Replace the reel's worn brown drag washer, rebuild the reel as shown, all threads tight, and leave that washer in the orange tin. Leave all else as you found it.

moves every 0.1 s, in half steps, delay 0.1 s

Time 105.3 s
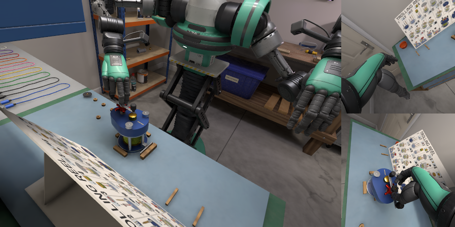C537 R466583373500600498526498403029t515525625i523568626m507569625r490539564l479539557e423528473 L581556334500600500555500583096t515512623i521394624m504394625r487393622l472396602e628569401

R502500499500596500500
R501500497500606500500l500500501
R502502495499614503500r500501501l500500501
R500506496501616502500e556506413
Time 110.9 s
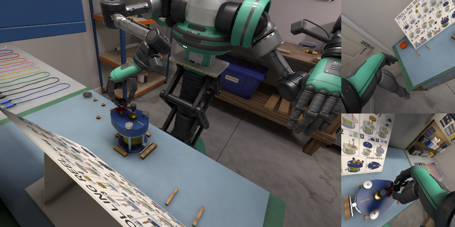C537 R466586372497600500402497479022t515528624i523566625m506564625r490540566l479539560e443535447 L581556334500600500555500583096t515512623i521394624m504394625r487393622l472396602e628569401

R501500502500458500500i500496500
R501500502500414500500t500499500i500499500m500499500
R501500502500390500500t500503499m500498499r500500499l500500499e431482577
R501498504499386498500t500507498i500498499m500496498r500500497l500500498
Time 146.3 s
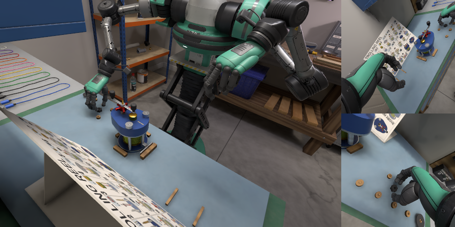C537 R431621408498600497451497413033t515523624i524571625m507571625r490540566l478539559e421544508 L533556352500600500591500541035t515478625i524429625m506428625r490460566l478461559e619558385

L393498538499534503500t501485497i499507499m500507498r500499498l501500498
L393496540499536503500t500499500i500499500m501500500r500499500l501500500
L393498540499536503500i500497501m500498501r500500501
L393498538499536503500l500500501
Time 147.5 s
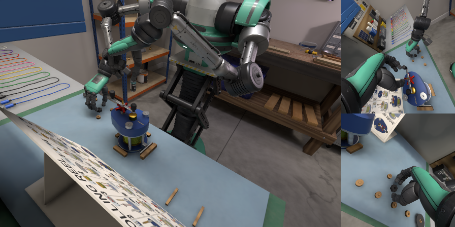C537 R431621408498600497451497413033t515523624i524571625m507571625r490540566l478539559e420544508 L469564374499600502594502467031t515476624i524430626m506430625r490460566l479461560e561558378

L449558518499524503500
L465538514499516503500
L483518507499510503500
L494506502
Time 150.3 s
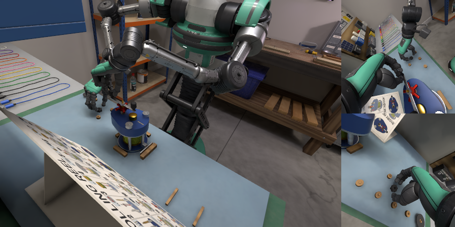C537 R431621408498600497451497413033t515523624i524571625m507571625r490540566l478539559e420544508 L456583379497600502584503445010t516466624i524441625m506439625r491460559l479460554e552560384

L500484500r499499499l500499498
L500484500
L501484502
L501484502t500488496r500499499
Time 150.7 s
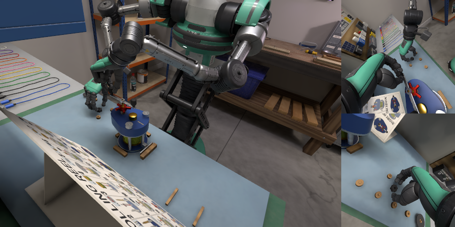C537 R431621408498600497451497413033t515523624i524571625m507571625r490540566l478539559e420544508 L456579378497600502584503445010t516466624i524441625m506439625r490459557l478458551e551559383

L502484499
L500486500
hold
L500498500
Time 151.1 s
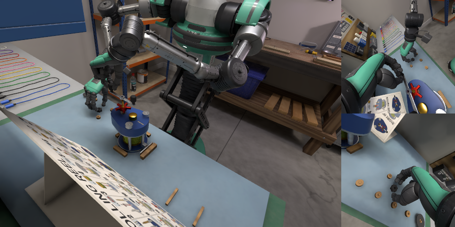C537 R431621408498600497451497413033t515523624i524571625m507571625r490540566l478539559e420544508 L456576379497600502584503445010t515466624i524441625m506439625r490458556l478458551e551558383

hold
hold
L522496489
L542492477500498500500
L560490466500494500500
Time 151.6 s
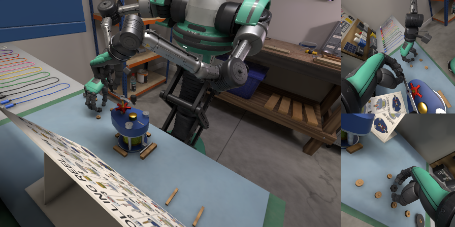C537 R431621408498600497451497413033t515523624i524571625m507571625r490540566l478539559e420544508 L457576378497600502584503445010t515466624i524441625m506439625r490458556l478458551e552558382

L571490461500494500500
L576492459500494500500t501487496m499507497r500499500
L574494460500494500500t501485495i499507497m499508496
L574496460501496497500t501483494i499508497m499509496
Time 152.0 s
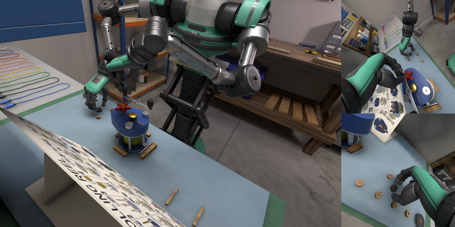C537 R431621408498600497451497413033t515523624i524571625m507571625r490540566l478539559e420544508 L471574370496600501586504449010t515466624i524441625m506439625r490458556l478458551e564561379

L574498458501496497500t501482493i499508497m500509496
L574498458500494500500i498508497
L576500457500494500500
L576500459501494497500
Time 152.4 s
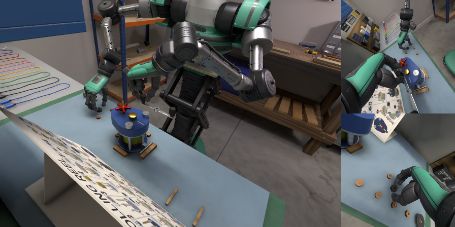C537 R431621408498600497451497413033t515523624i524571625m507571625r490540566l478539559e420544508 L487574361496600501588504452009t515465623i524442625m506440625r490457556l478458551e577562377

L574500458501494497500
L574500458500494500500
L574498460500496500500
L574500460501496497500
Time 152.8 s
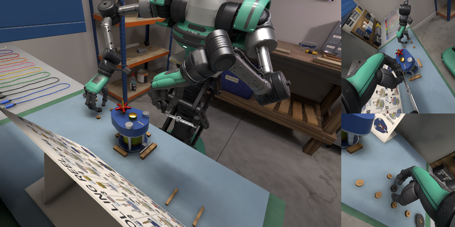C537 R431621408498600497451497413033t515523624i524571625m507571625r490540566l478539559e420544508 L501574353497600501590504456009t515465623i523442625m506440625r490457556l478458551e589562377

L574500458501494497500
L576500457500494500500
L576500459500494500500
L574500460500494500500
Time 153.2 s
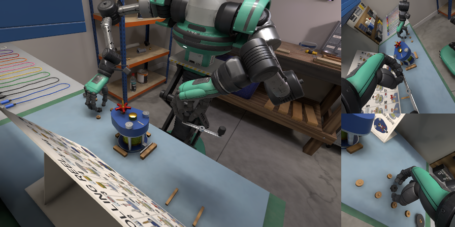C537 R431621408498600497451497413033t515523624i524571625m507571625r490540566l478539559e420544508 L517574344497600502591504460009t515465623i523442625m506440625r490457556l478458551e600561378

L574502458499494498500
L572510459499494498500
L569524462499494498500
L558542468500492500500
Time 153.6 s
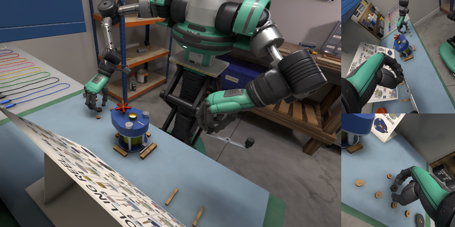C537 R431621408498600497451497413033t515523624i524571625m507571625r490540566l478539559e420544508 L534574335496600501593504464009t515465623i523442625m506440625r490457556l478458551e608558380

L546560475500492500500e530502516
L530574484500494500500
L518580491499494498500
L509584496499494498500
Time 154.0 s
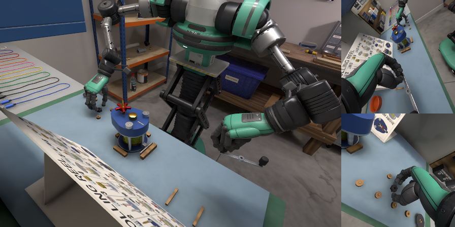C537 R431621408498600497451497413033t515523624i524571625m507571625r490540566l478539559e421544508 L546587328496600501595504469009t515465623i523442625m506440625r490457556l478458551e615559383

L504584499500494500500
L504584499500494500500
L504580499500494500500
L502564499
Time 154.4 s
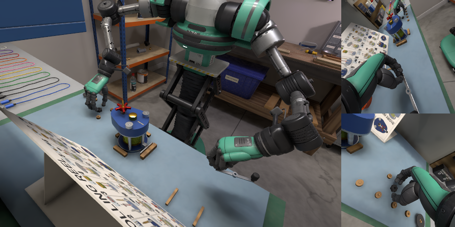C537 R431621408498600497451497413033t515523624i524571625m507571625r490540566l478539559e420544508 L547605328497600501596504473009t515465623i523442625m506440625r490457556l478458551e615565387

L502546499498496501500
L502522499497498499500
hold
L500498500
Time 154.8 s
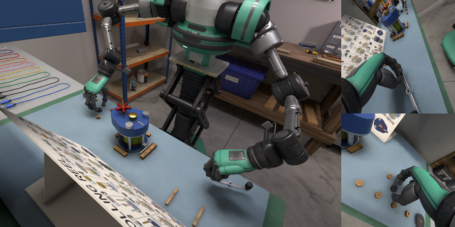C537 R431621408498600497451497413033t515523624i524571625m507571625r490540566l478539559e420544508 L548616327497600501597503476009t515465623i523442625m506440625r490457556l478458551e614568389

hold
L500502500
L499510503498500501500
L500518504496500500500
L499520503493500498500
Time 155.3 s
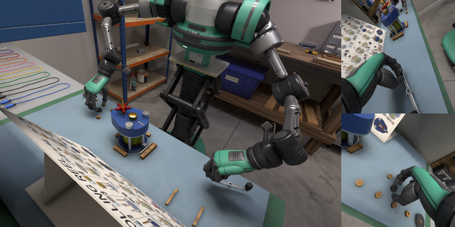C537 R431621408498600497451497413033t515523624i524571625m507571625r490540566l478539559e421544508 L548617327497600500597503476009t515465623i523442625m506440625r490457556l478458551e614568389

L500516500
L501510502
hold
hold
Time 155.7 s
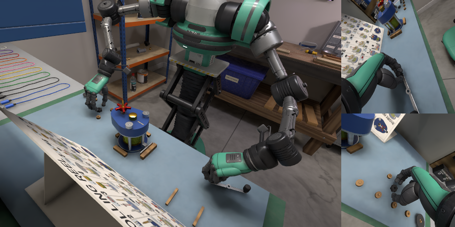C537 R431621408498600497451497413033t515523624i524571625m507571625r490540566l478539559e421544508 L548620327498600497597502476009t515465623i523442625m506440625r490457556l478458551e615569390

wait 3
L500502500
L500504500
L498504501
L500504500
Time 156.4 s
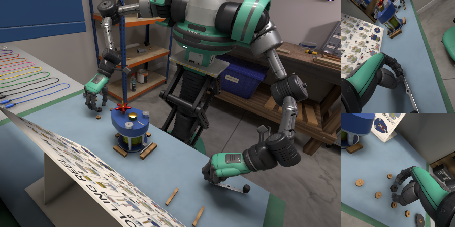C537 R431621408498600497451497413033t515523624i524571625m507571625r490540566l478539559e420544508 L548621327497600497597502476009t515465623i523442625m506440625r490457556l478458551e615569390

L500504500
L500504500
L500506500
L501506502
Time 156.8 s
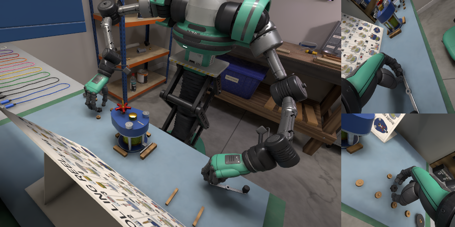C537 R431621408498600497451497413033t515523624i524571625m507571625r490540566l478539559e420544508 L548622327497600497597502476009t515465623i523442625m506440625r490457556l478458551e614569390

L500500500
hold
L500500500
hold
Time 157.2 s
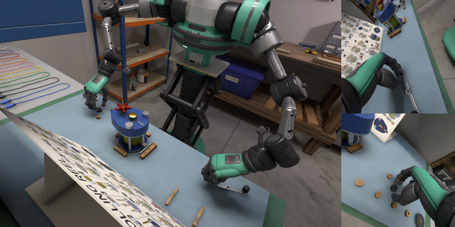C537 R431621408498600497451497413033t515523624i524571625m507571625r490540566l478539559e421544508 L548622327497600497597502476009t515465623i523442625m506440625r490457556l478458551e614569390

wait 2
Lt500486495i499506498m500508497
Lt500494499i500502500m500503499
Lt500501500i500499500m500499500
Lt500501500i500499500m500499500
Lt500501500i500498500m500498500
L500498500t500502500i500498500m500498500
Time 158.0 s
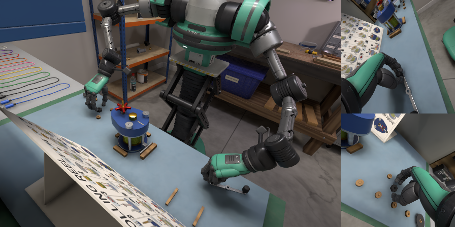C537 R431621408498600497451497413033t515523624i524571625m507571625r490540566l478539559e421544508 L548622327498600497597502476013t515467624i524440625m506438625r490457556l478458551e614569390

L500486500t500505500i500494500m500495500r500500501l500500501
L500472500t500509500i500491500m500492500r500502503l500501504
L500468500i500492500m500494500r500503504l500501503
L500472500r500503504l501502505
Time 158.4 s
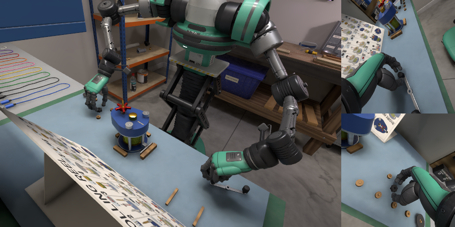C537 R431621408498600497451497413033t515523624i524571625m507571625r490540566l478539559e420544508 L547618328498600497597502476027t515474624i524433625m506431625r490458558l478459553e615569390

L502484499i500498500r500501506l500500503
L500494500l500500503
Ll500500502
Lr500500502
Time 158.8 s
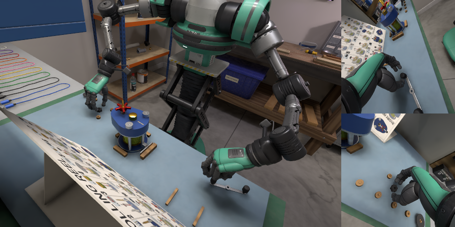C537 R431621408498600497451497413033t515523624i524571625m507571625r490540566l478539559e421544508 L548615327497600497597502476032t515477624i524430625m506430625r490460565l478460557e616568390

Lr500500501
Rt500496501i499505501m499496498 Ll501500501
Rt500486502i497516502m498483487
Rt500474501i494526501m499474469 Ll500501501
Rt500471498i493526498m500478460 Ll500501501
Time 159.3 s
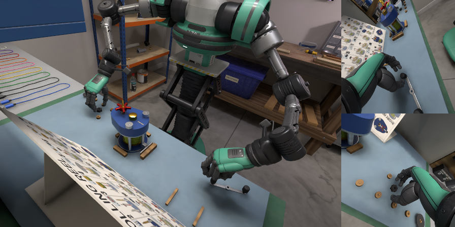C537 R431621408498600497451497413042t515513626i522583627m505558616r490540566l478539559e421544508 L548615327498600497597502476032t515477624i524430625m506430625r490460566l479460559e616568390

Rt500479497i494517496m501491469
Rm501499482
Rm501500492
Rm500500496
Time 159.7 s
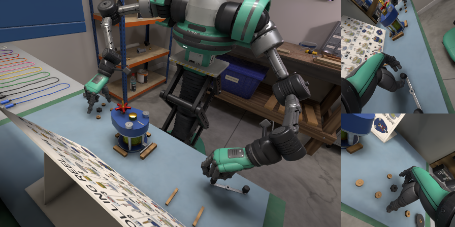C537 R431621408498600497451497413070t515488623i515603625m506544577r490540566l478539559e421544508 L547615327498600497597502476032t515477624i524430625m506430625r490460566l479461560e616568390

R500496500t501503501i500497501
R502486499t501508502i500492501
R503470497500502500500t500511501i500488500
R506454493500504500500t500513500i500490499
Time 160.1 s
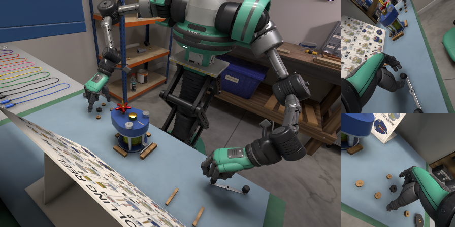C537 R431620408498600497451497413065t515491624i515599626m506544575r490540566l478539559e420544508 L547615327498600497597502476032t515477624i524430625m506430625r490460566l479461560e616568390

R510442492500504500500t500511500i500491500
R510432492500506500500t500511500i500489500
R509426490500506500500t500513500i500487500
R511424489500506500500t500511500i500489500
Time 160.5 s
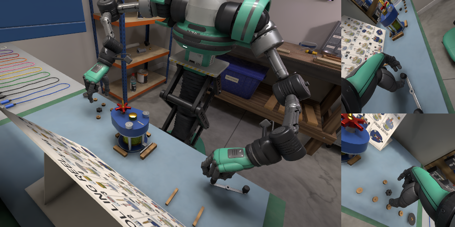C537 R433606406498600497448496415039t515508625i515582626m506544575r490540566l478539559e420541508 L548615327498600497597502476032t515477624i524430625m506430625r490460566l479461560e616568390

R513426489502506499500t500510500i500495500
R519428482502506499500t500509500i500495500e494478474
R525432475500508500500t500499500
R534442465500508500500t500503499i500491499m500500498r500500499l501500499
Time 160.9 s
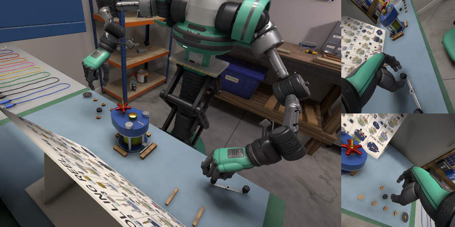C537 R436591403498600497444497417022t515521625i515573625m506543574r490540566l478539559e419537505 L547615328498600497597502476032t515477624i524430625m506430625r490460566l479461560e616568390

R543452457500508500500t500503500i500498500m501500500r501500500l501500500
R549468450500508500500t500505499i500497499
R552482447500506500500t500501500i500502500m500500501r500500501l500500501
R553492444500506500500t500501500e517502418
